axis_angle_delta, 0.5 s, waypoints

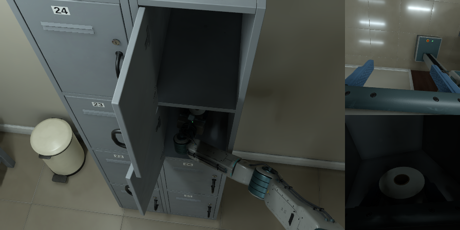R 455 -866 42, -18 -94 -28, -98 19 0, 71. L 354 528 735, 0 0 -100, 0 -100 0, 110. Camera 390 -30 1477, 10 -48 -87, -99 -14 -4

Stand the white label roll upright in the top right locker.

right position: 2.3 18.5 8.4; rotation: -0.43 0.04 0.90 13.9; gripper: 6.1
left position: -0.1 0.1 0.0; rotation: -0.39 -0.92 0.03 0.1
